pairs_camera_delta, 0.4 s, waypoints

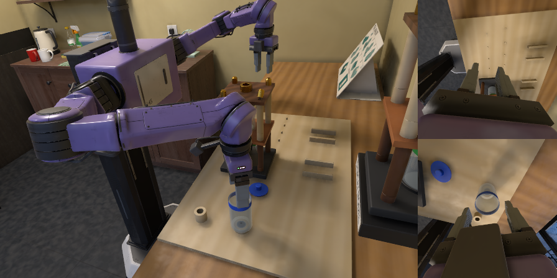R 73 126 683, 10 84 53, 13 52 -84, 74. L 211 -271 1077, 10 84 53, 79 26 -56, 38. Base. Camera 627, -10 -84 -53

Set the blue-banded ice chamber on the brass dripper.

R: position x=+1 y=+11 z=+7 grip=+7 | L: position x=+0 y=+0 z=+0 rotation rx=-0.1 ry=+0.0 rz=+0.1 | base forward=+0 left=+0 turn_left=+0.0
